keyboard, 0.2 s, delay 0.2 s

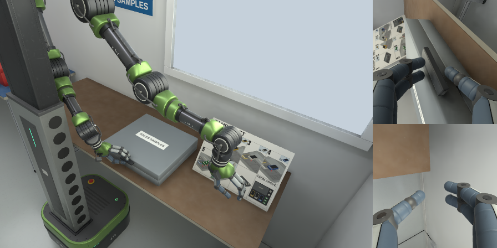R 235 722 578, 50 82 -28, 72 -57 -39, 30, tips 0 -24 146, 12 23 147, -12 23 147. L -230 909 906, 89 45 -9, -44 89 12, 30, tips 0 24 145, 12 -23 147, -12 -23 147. Base. Camera 982, 5 59 81, 100 -9 0

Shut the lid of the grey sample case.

L> a14 r2 s3 e4 z13 thumb 0 3 0 index 0 -4 0 middle 0 -3 0
